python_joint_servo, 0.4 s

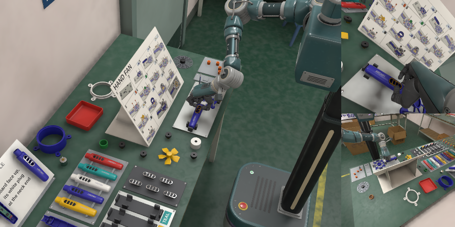R joints 73 14 -114 110 27 -84 113, 426 79 794, 0 0 -100, 100 -1 0, 9, tips 18 29 107, 18 64 108, 6 43 74, -10 40 66, -21 39 60. Torso joints 708. Base. Camera 197 1239 1963, 20 -67 -72, -94 -34 5
arm.servo_j([1.271, 0.242, -1.987, 1.928, 0.474, -1.464, 1.973])
arm.gripper.move(0.009)
arm.move_thumb(0.018, 0.029, 0.107)
arm.move_index(0.018, 0.064, 0.108)
arm.move_middle(0.006, 0.043, 0.074)
arm.move_ring(-0.010, 0.040, 0.066)
arm.move_little(-0.021, 0.039, 0.060)
torso.move(0.708)
base.move(0.000, 0.000, 0.000)

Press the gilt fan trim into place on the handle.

arm.gripper.move(0.001)
arm.move_thumb(0.018, 0.034, 0.106)
arm.move_index(0.018, 0.056, 0.108)
